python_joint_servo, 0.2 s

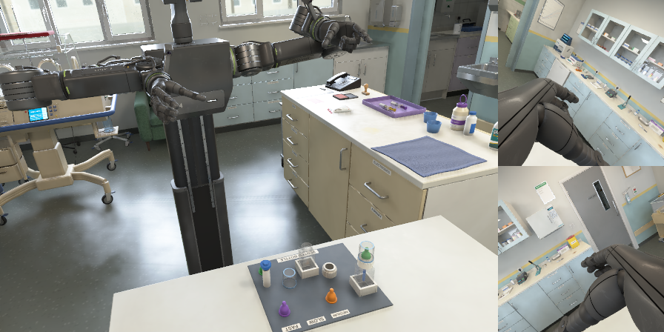R joints 100 50 -91 137 20 -81 165, 527 -89 593, 70 65 -29, 70 -71 7, 81, tips 13 -10 103, 18 89 104, 3 90 105, -11 90 102, -24 88 86. L joints 114 82 -87 135 42 -71 145, 512 303 671, 84 -45 -30, -48 -88 -3, 61, tips 13 11 103, 13 -89 104, 5 -37 63, -8 -34 56, -18 -33 51. Torso joints 928. Base. Camera 1230 -202 780, -85 28 -44, 35 93 -7
right.servo_j([1.739, 0.879, -1.591, 2.388, 0.345, -1.415, 2.873])
right.gripper.move(0.081)
right.move_thumb(0.013, -0.010, 0.103)
right.move_index(0.018, 0.089, 0.104)
right.move_middle(0.003, 0.090, 0.105)
right.move_ring(-0.011, 0.090, 0.102)
right.move_little(-0.024, 0.088, 0.086)
left.servo_j([1.984, 1.439, -1.512, 2.348, 0.729, -1.235, 2.531])
left.gripper.move(0.061)
left.move_thumb(0.013, 0.011, 0.103)
left.move_index(0.013, -0.089, 0.104)
left.move_middle(0.005, -0.037, 0.063)
left.move_ring(-0.008, -0.034, 0.056)
left.move_little(-0.018, -0.033, 0.051)
torso.move(0.928)
base.move(0.000, 0.000, 0.000)

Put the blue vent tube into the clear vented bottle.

right.servo_j([1.738, 0.879, -1.591, 2.387, 0.344, -1.413, 2.873])
left.servo_j([1.966, 1.403, -1.524, 2.335, 0.708, -1.214, 2.502])
left.move_thumb(0.013, 0.010, 0.103)
left.move_index(0.014, -0.089, 0.104)
